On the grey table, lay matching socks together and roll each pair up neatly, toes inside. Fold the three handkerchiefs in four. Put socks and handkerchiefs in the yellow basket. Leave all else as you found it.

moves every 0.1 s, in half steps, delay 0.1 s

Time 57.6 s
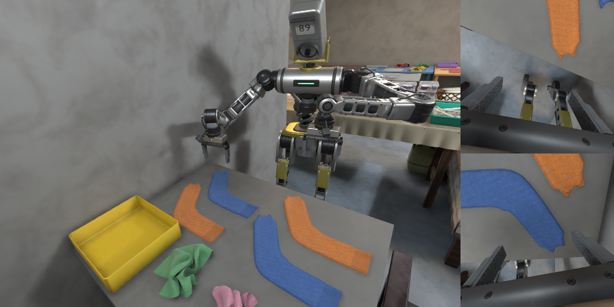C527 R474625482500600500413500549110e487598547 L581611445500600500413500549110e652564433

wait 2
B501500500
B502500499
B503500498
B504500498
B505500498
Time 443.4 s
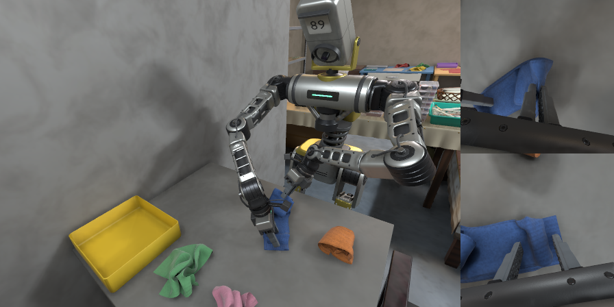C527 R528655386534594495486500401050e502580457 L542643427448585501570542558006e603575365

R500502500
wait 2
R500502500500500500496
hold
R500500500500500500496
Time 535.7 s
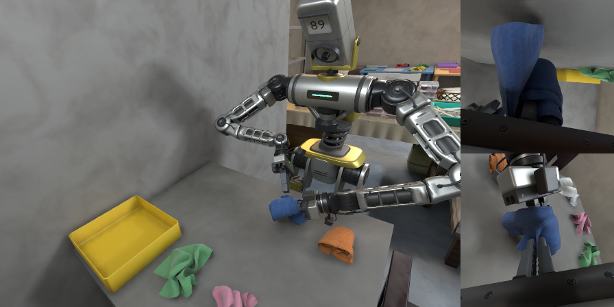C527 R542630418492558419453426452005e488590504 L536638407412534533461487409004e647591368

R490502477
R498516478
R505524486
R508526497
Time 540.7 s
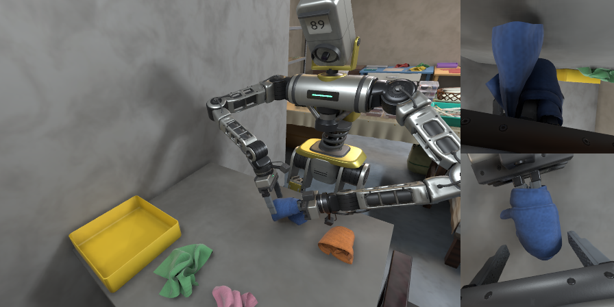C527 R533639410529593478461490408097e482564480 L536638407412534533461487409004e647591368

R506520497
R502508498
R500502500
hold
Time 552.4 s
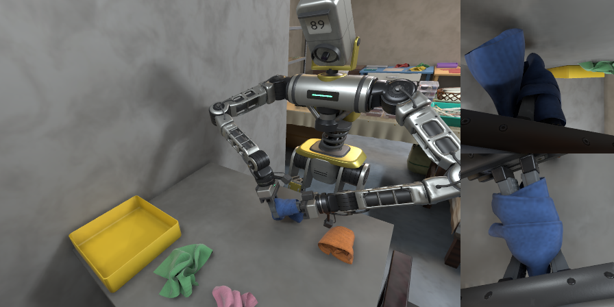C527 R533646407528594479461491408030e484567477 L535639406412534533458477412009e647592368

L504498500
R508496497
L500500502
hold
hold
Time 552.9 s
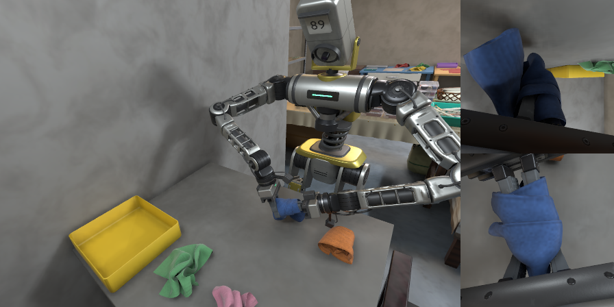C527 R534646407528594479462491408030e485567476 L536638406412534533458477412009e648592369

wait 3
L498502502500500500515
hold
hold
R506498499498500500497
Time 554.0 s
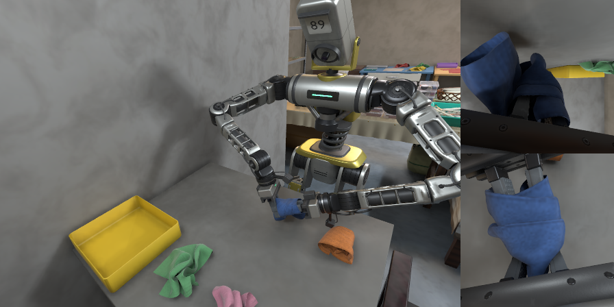C527 R534646407528594478461490408028e485567476 L536638406412534533458477412020e648592369

hold
R506496499500498498503
hold
R506498499498498500497
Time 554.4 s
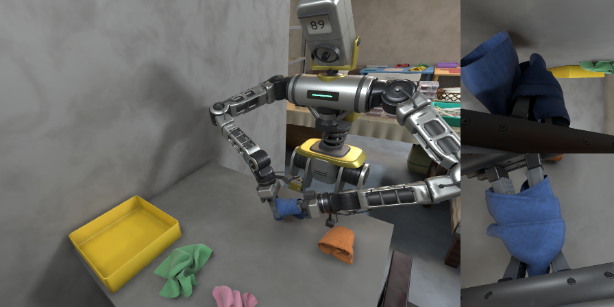C527 R534646407528594479462491408031e485567476 L536638406412534533458477412021e648592369

hold
hold
hold
hold
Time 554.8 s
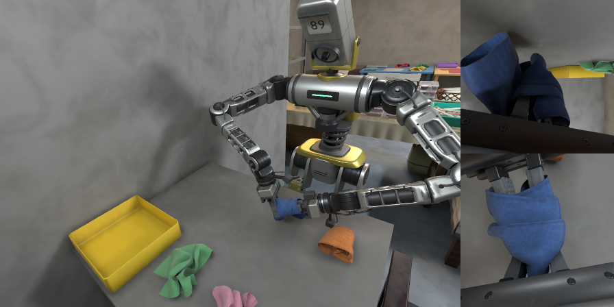C527 R534646407528594479462490408029e485567476 L536638406412534533458477412021e648592369

hold
hold
hold
hold
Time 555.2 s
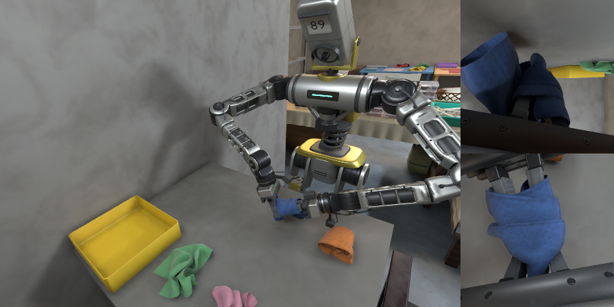C527 R534646407528594479462490408029e485567476 L536638406412534533458477412021e648592369

L498500500500500500490
L498500500500500500490
R506498499500500498503 L498502502502500500497
R504498498500500500503
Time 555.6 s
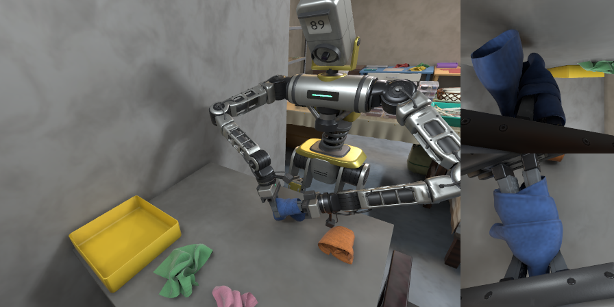C527 R534646407528594479462490408028e485567476 L536638406412534533458477412011e648591368

hold
R504498498498500500497 L498500502
hold
hold
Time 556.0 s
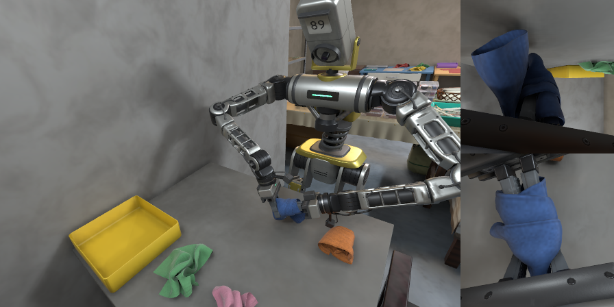C527 R534646407528594479462490408030e485567476 L536638406412534533458477412006e649593369

hold
hold
hold
hold
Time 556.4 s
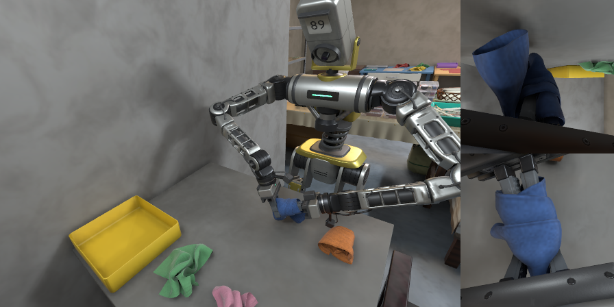C527 R534646407528594478462490408028e485567476 L536638406412534533458477412006e649593369

hold
hold
hold
hold
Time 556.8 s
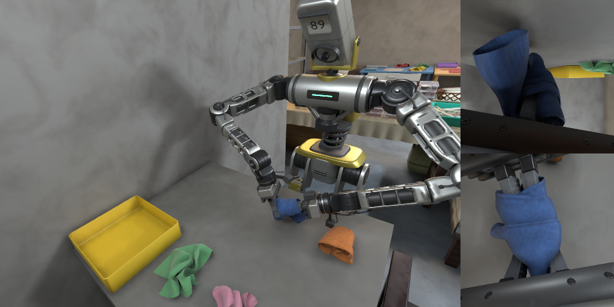C527 R534646407528594478462490408028e485567476 L536638406412534533458477412006e649593369

R504498498500498498496 L498500502500500500505
hold
R506498499500500500496
hold
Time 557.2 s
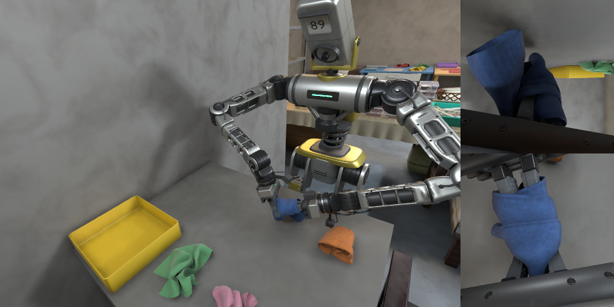C527 R534646407528593479462491408025e485567476 L536638406412534533458477412010e649592369

R506498499498498500496
hold
R506498499500500498496
R506498499500500498500
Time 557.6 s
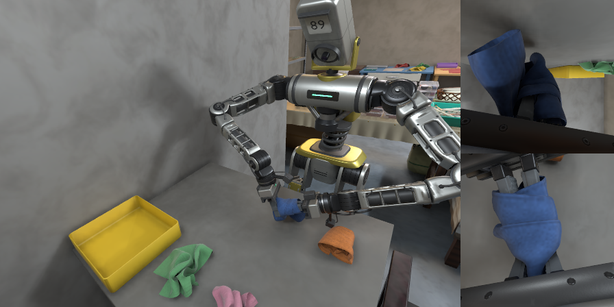C527 R534646407528594479462490408017e485567476 L536638406412534533458477412010e649592369

R506498499498500500496
hold
R506496499500498498496
R506496499500498498500
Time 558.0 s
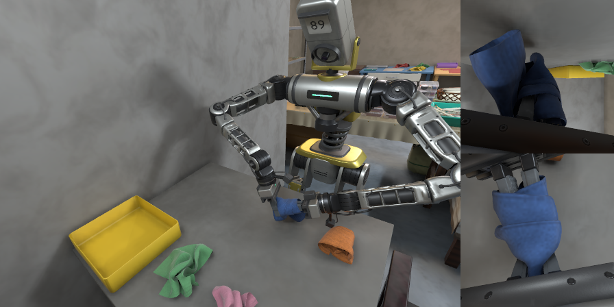C527 R534646407528594478462490408014e485567476 L536638406412534533458477412010e649592369

hold
L498500500
R506498499498500500496 L500500500
L502500500
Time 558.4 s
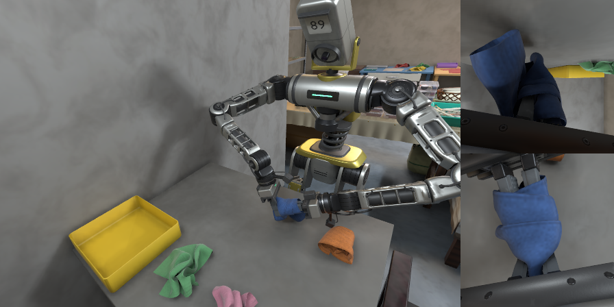C527 R534646407528594479462491408014e485567476 L536638406412534533458477412010e649592369

R504498498500500498505 L502500500
L502500498
L502500498
L502500500
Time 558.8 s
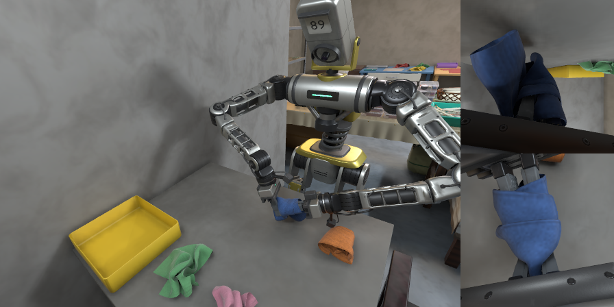C527 R534646407529593479462491408012e485567476 L537638406412534533458477412010e650592370

hold
hold
L500500500
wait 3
L504498498494502501500
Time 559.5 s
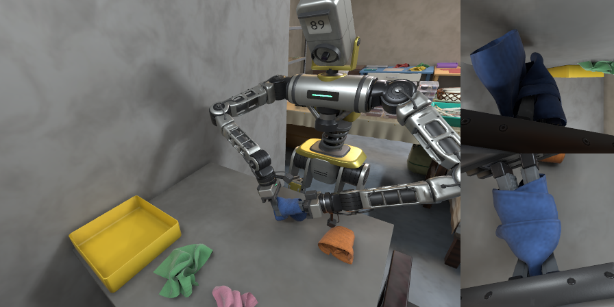C527 R535646407529593479462491408012e485568476 L537638406412534533458477412010e650592370

L510496497490504503500
L513496495487504505500
L513496495487504505500
L513494493487506505500
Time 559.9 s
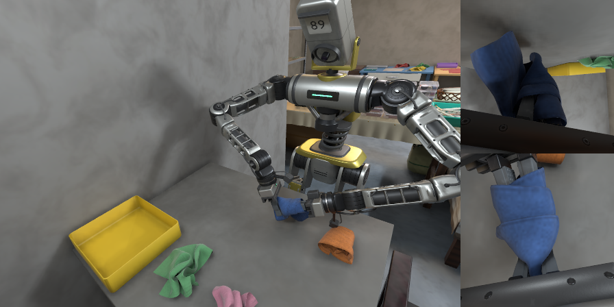C527 R535645407529593479462491408012e485567476 L539637405412534533457471415011e652592370

L513494493487506505500
R500500502500500502505 L515496495487504505500
L513494495489504505500
R498500500500500500500 L508496497494502501500
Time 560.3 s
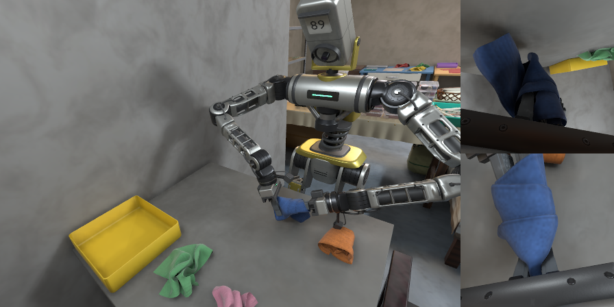C527 R535645407528593478462490408011e485567476 L542636404412534533455461420011e656593372

hold
hold
hold
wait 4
L500500500475510510511
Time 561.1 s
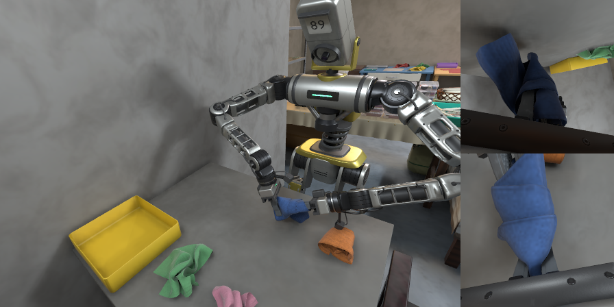C527 R535645407528593478462490408011e485567476 L543636404412535533454459421011e657592372

L500500500452520519500
L500500500444522523500
L500500500446520519500
L500500500465514513500
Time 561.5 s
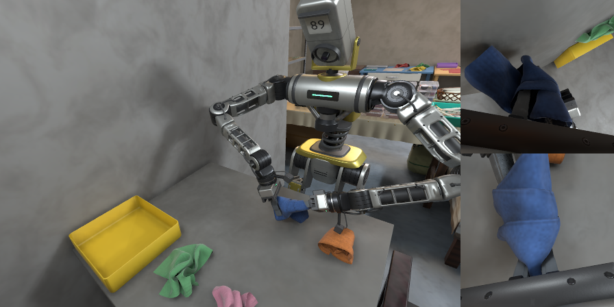C527 R535645407528593478462490408011e485567476 L543636404412534533453431445021e659595375

hold
hold
hold
hold
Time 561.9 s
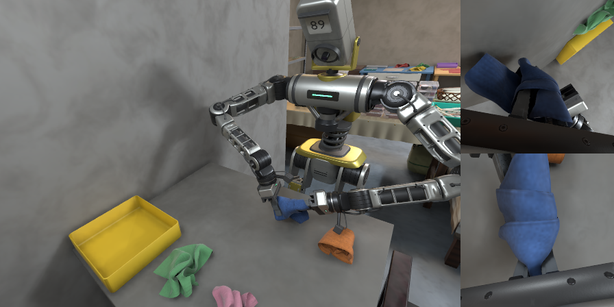C527 R535645407528593478462490408011e485567476 L543636404412535533453424455022e659595375

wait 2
L500498500525490490490
L500500500548482483500
L500500500556478479500
L500500500550480481500
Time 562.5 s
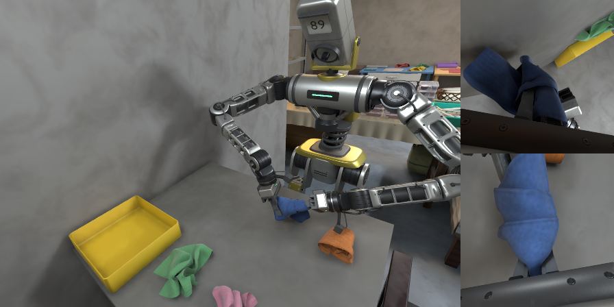C527 R535645407528593478462490408011e485567476 L542636404412534533452436440012e659595374

L500500500511496495500
L502500500471512511500
L500500500469512511500
L500500500487504505500
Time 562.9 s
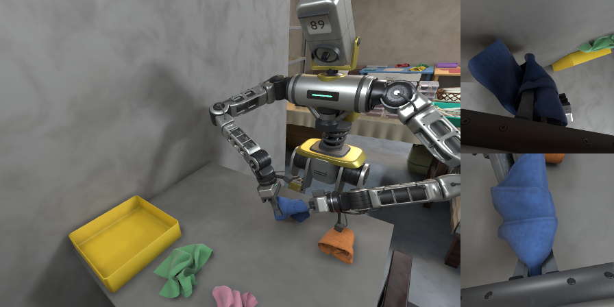C527 R535645407528593478462490408011e485567476 L543636404412534533452444432012e658594374

hold
hold
hold
hold
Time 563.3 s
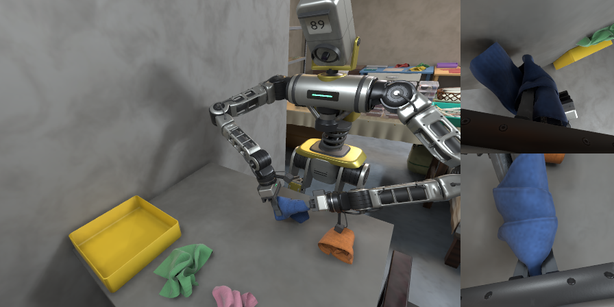C527 R535645407528593478462490408011e485567476 L543636404412535533452440436012e659594374

hold
hold
hold
R500500500500500500540
